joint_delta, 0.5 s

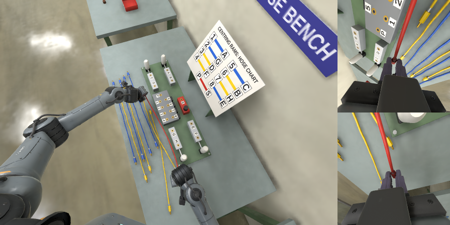R joints -18 11 -41 108 -7 -97 22, 176 -57 107, -17 -8 -98, 47 -88 -1, 14. L joints 32 39 -55 73 -28 -36 -50, 595 298 125, 51 -1 -86, -67 62 -41, 14. Torso joints 647. Base. Camera 213 16 954, 35 11 -93, 29 -96 0

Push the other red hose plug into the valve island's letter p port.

R556548478625517539564487 L550525643471252596677487 B500500500
